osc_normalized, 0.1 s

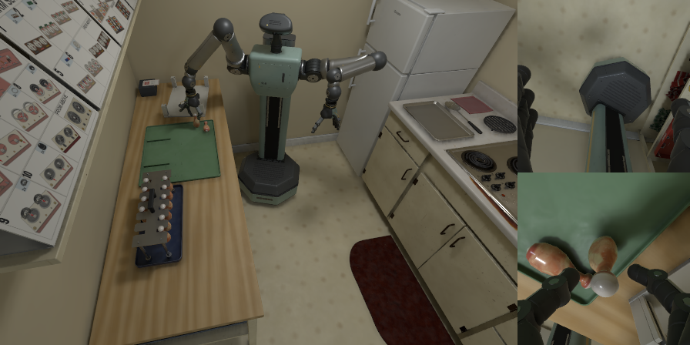R 328 -458 93, -2 -2 -100, -44 -90 3, 45, tips 0 -32 145, 23 100 131, 0 31 147, -23 102 129. L 355 341 131, 0 0 -100, 48 -88 0, 126, tips 0 76 145, 23 -74 147, 0 -74 147, -23 -74 147. Base. Camera 1650 154 1106, -67 -10 -74, -16 99 1

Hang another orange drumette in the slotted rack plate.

[-0.004, -0.003, 0.016, 0.011, -0.005, -0.264, 0.27, 0.000, 0.000, 0.000, 0.000, 0.000, 0.000, 0.000, 0.000, 0.000, 0.000, 0.000, 0.000, 0.000, 0.000, 0.000, 0.000, 0.000, 0.000, -1.00, 0.000, 0.000, 0.000, 0.000, 0.000, 0.000, 0.000, 0.000, 0.000, 0.000, 0.000, 0.000, 0.000, 0.000, 0.000]
